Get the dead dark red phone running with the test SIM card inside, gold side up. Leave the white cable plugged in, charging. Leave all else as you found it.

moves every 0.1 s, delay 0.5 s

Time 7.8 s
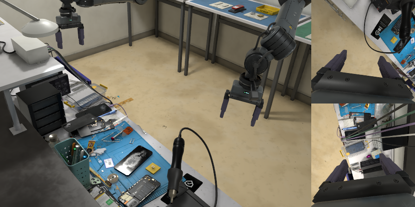C535 R403648568499599483426488434094e474607631 L567665457486599492405489530094e618578520

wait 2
R498501503500498501500
R494502507501496503500
R490503512502494505500
R487504517503491507500
R484505521505488509500
R481504525506485511500
R477503529507482513500
R476503533509479513500
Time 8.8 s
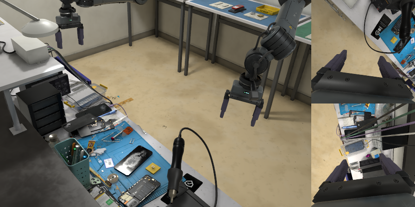C535 R402649569498599484428487431094e474607632 L567665456486599492405489530094e618578520

R474501535511476514500
R472499537513474515500e489497535
R472496538515472516500e489495536
R473493537518469516500e488492539
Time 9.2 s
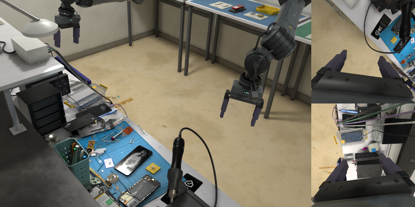C535 R395651578487599489444483419094e472608641 L567665456486599492405489530094e618578520

R472490537521467516500e487488543
R473487535523466515500e486485544
R475485533526464515500e486482544
R477482529528463515500e485478543
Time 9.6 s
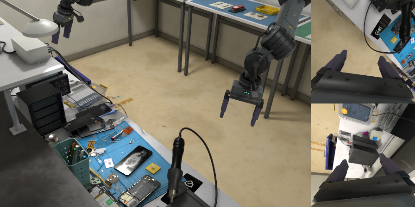C535 R383651594468595497480490403094e467607655 L566665457486599492405489530094e618578520

R479480524530462514500e485475541
R482479520532462514500e484472539
R486479516533462514500e484470537
R490479511534463513500e483467534
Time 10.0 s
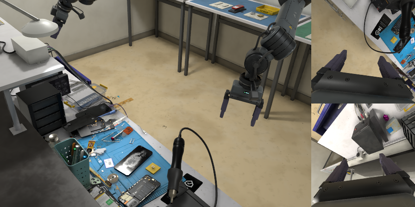C535 R371647610446584503528521406094e462603673 L567665456486599492405489530094e618578520

R493480507534463513500e483465530
R496481503534464513500e483464527
R500484500534465513500e482464523
R502485496533466514500e482464519
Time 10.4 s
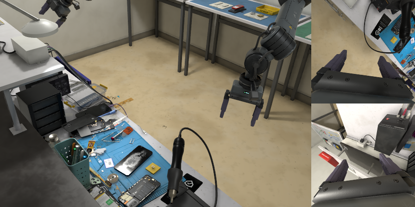C535 R362638621427569501561565454094e455592691 L567665457486599492405489530094e618578520

R505486494531467514500e483463515
R507488492530468514500e483464512
R509491492528469513500e483464509
R511492491525471513500e484467506
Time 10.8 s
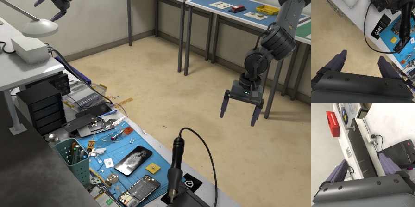C535 R358629624417555488551582528094e447577705 L567665457486599492405489530094e618578520

R512493491522474512500e485469503
R512496491520477511500e486474500
R512497492517479510500e488477499
R513499493515481509500
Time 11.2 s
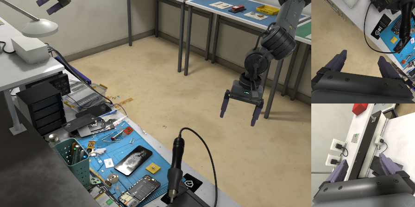C535 R360623622417547470506561579094e439561712 L567665456486599492405489530094e618578520

R511499494512484508500
R509500496509488506500
R507500497506491504500
R504500498504494502500
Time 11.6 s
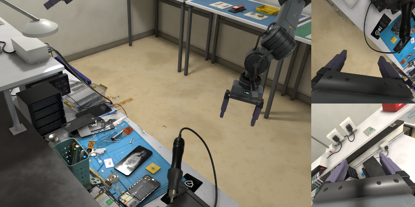C535 R365620618424545454462527589094e433547713 L567665457486599492405489530094e618578520

R502500499502497501500
hold
R500500500
hold
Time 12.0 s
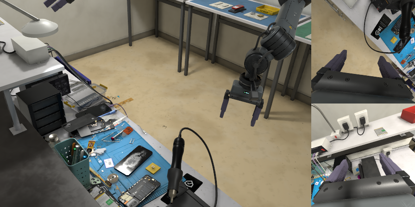C535 R370620615431546445439504579094e429540713 L567665456486599492405489530094e618578520

hold
hold
L497501502
L493503504
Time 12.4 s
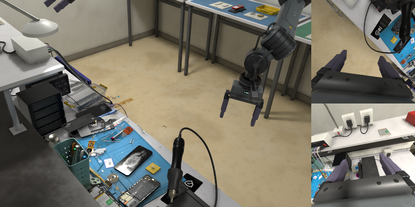C535 R372620615433547442435500576094e428538712 L567665456486599492405489530094e618578520

L488504507500501499500
L484506510501502499500
L480507512501502499500e493503496
L475508515500503498500e492504495
L471508518500504498500e490506495
L467509523500503499500e488508496
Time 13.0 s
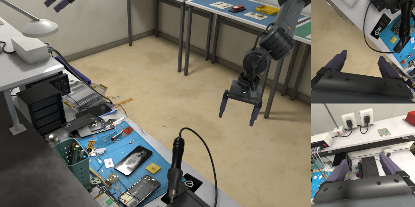C535 R372620615433547442435500576094e428537712 L565665457486599492405489530094e617579520

L464508525500504499500e487508495
L462507529500505498500e485508494
L460505531499505498500e484508494
L459504534498505499500e483508494
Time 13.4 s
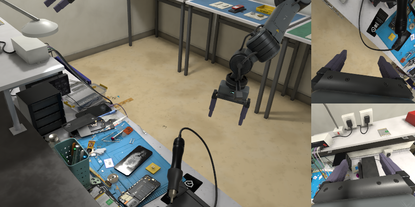C535 R372620615433547442435500576094e428538712 L556668462488599493406491533094e614580519

L458502537498505500500e483508493
L458500540498506500500e481508492
L460498543497506500500e480507492
L463496545496506501500e480505492
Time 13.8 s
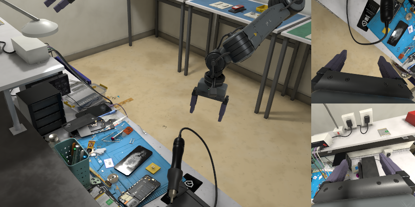C535 R372620615433547443435500576094e428538712 L541672474490599494408493539094e609584516

L466494546496507501500e480505492
L470491546496507502500e479505492
L475490546496506502500e479503491
L480489546496506502500e479502491
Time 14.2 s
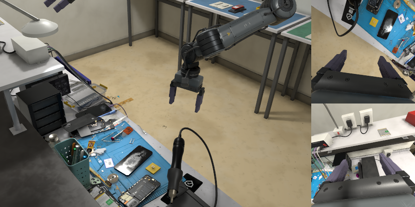C535 R372620615433547443435500576094e428538712 L522673490491599492412496547094e601588513

L484488545495506503500e480501491
L490488544495506503500e481501490
L496487541496506503500e481500491
L500487537496506504500e482497491
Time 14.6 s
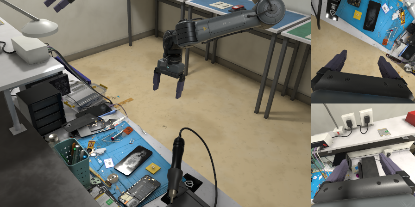C535 R372620615433547443435500576094e428538712 L507670510488598486417498555094e592590510

L504488534496505504500e483497491
L508488531496505503500e483497492
L510488527497505503500e484496493
L512490522497504503500e485496492
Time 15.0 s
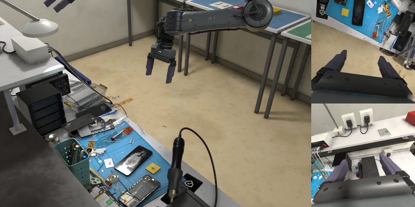C535 R372620615433547442435500576094e428538712 L500665530483596480422499563094e582591506

L514491518497504503500
L515491516498503502500
L515492512498503502500e492497496
L515493510498503502500e490495494
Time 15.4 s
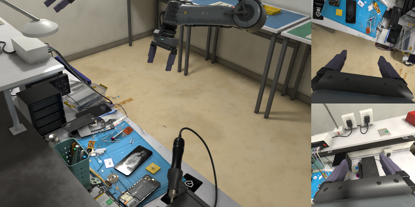C535 R372620615433547442435500576094e428538712 L501659545476594475428500569094e574590502

L512494506498502502500e491495494
L511495506499501501500e495496496
L510496504499501500500e496497497
L508496502499501500500
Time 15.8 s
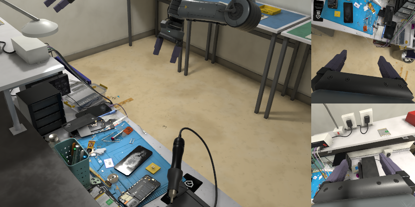C535 R372620615433547442435500576094e428538712 L507655553470591472432499573094e569588499

L505497501499501501500
L503499501
hold
hold
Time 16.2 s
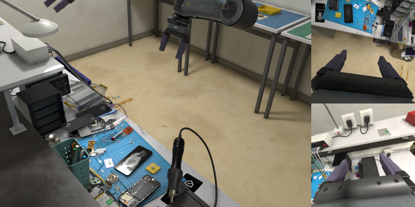C535 R372620615433547442435500576094e428538712 L513652557466590471434499575094e565586496

hold
hold
B503506500
B507518500
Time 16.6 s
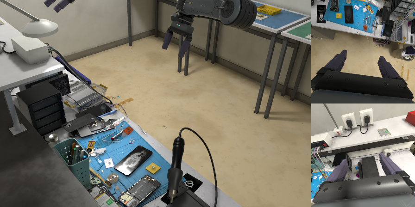C535 R372620615433547442435500576094e428538712 L515651558465589470435500576094e563585496

B512530500
B517541499
B521549499
B523554499
B524556499
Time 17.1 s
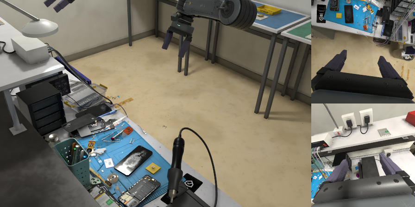C535 R372620615433547443435500576094e428538711 L515651558465589471435500576094e564585495

B524556499
B522553500
B519546500
B516538499
